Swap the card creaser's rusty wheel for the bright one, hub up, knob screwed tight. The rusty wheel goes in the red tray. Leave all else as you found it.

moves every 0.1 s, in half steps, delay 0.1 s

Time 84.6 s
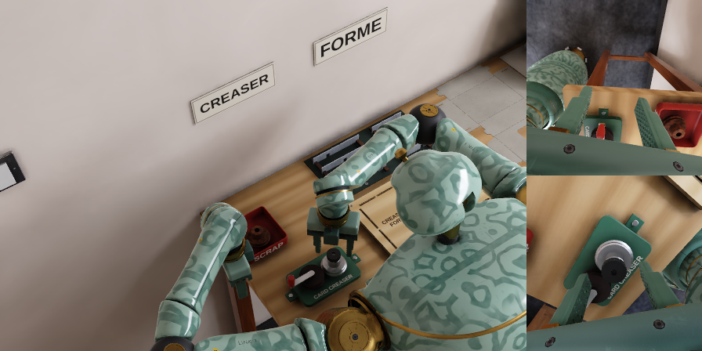C549 R509853493500600500598500481060e564802541 L455842466500600500462500593054e435791396

R564440536 L502498500
R584464548
R591478552
R588482551
R571486540
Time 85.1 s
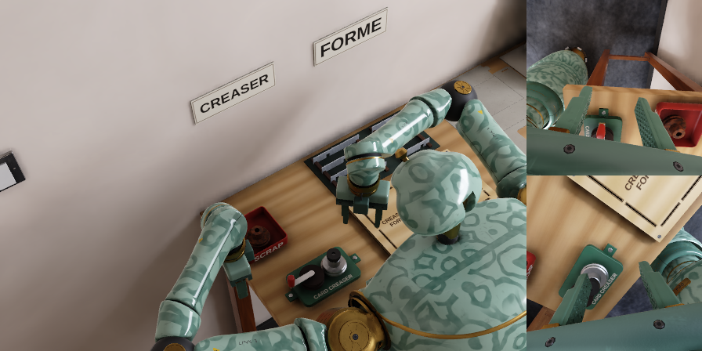C549 R530840506499600500598501481060e586794552 L455842466500600500462500593054e435791396

R550490527
R526496514
hold
R502500500
hold
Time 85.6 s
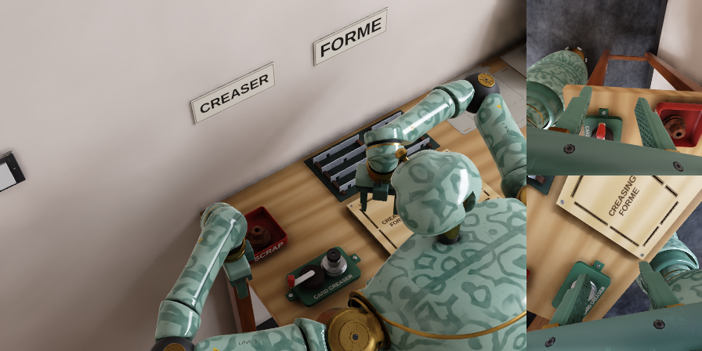C549 R536839510499600500598501481060e593793554 L455842466500600500462500593054e435791396

hold
hold
hold
hold
hold
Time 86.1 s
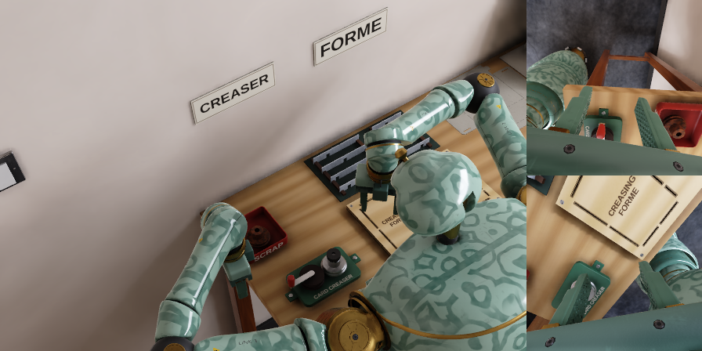C549 R536839510500600500598500481060e593793554 L455842466500600500462500593054e435791396

hold
hold
hold
hold
hold
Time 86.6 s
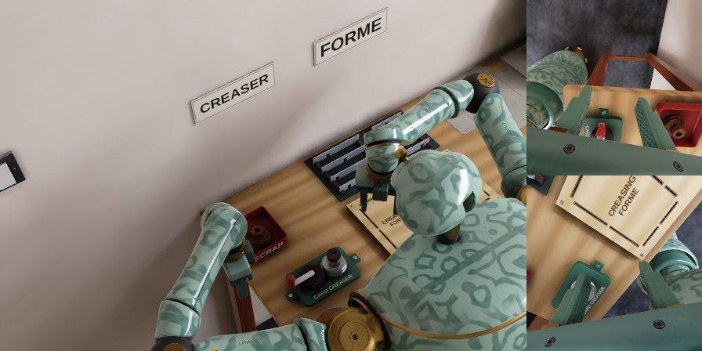C549 R536839510500600500598500481060e593793554 L455842466500600500462500593054e435791396

done
